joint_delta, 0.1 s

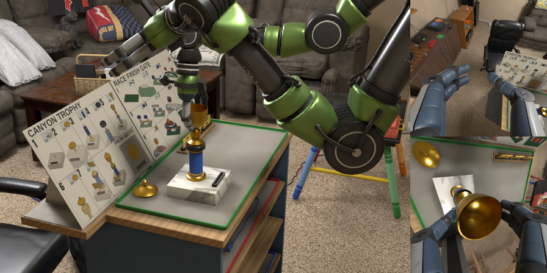R joints -11 40 53 15 -90 99, 687 -136 1046, 2 -42 -91, 4 -91 42, 76, tips 0 -47 145, 12 46 147, -12 46 147. L joints 20 17 123 48 -91 82, 648 321 1329, 81 14 -57, 17 -98 0, 32, tips 0 25 146, 12 -24 147, -12 -24 147. Torso joints 826. Base. Camera 132 1164 1614, 34 -84 -41, -93 -37 -1

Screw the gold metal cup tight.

R502466560487385165501t500500500i500500500m500500500 L500500499499500500499t500500500i500499500m500500500 B500500500
